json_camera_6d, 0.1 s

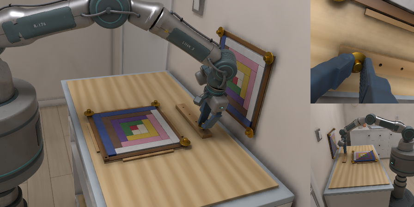R 172 65 1113, -15 73 66, -34 -67 66, 14. Base. Camera 1446, 6 -87 -49
{"arm": {"position": [0.172, 0.065, 1.113], "rotation": [-0.926, 0.126, -0.355, -0.344, -0.669, 0.659], "gripper": 0.014}, "base": [0.000, 0.000, 0.000]}

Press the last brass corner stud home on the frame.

{"arm": {"position": [0.148, 0.059, 1.092], "rotation": [-0.926, 0.125, -0.356, -0.344, -0.668, 0.660], "gripper": 0.009}, "base": [0.000, 0.000, 0.000]}
